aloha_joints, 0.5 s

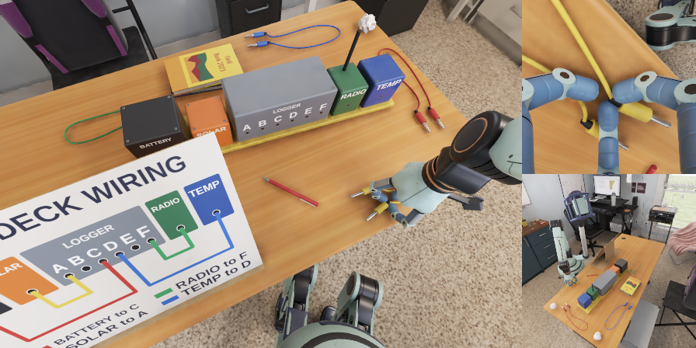R joints 2 -5 135 9 36 -155, 316 9 1, 0 9 -100, -82 57 5, 13, tips 0 -18 133, 11 6 133, -11 6 135. Torso joints 24. Base. Head 17 66. Camera 78 227 524, 38 12 -92, 30 -96 0
[0.042, -0.087, 2.355, 0.163, 0.637, -2.706, 0.09, 0.000, -0.018, 0.133, 0.011, 0.006, 0.133, -0.011, 0.006, 0.135, 0.024, 0.000, 0.000, 0.000, 0.300, 1.157]

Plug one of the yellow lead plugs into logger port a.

[0.042, -0.085, 2.356, 0.164, 0.634, -2.707, 0.00, 0.000, -0.018, 0.133, -0.005, -0.001, 0.119, 0.002, -0.001, 0.124, 0.024, 0.000, 0.000, 0.000, 0.301, 1.157]
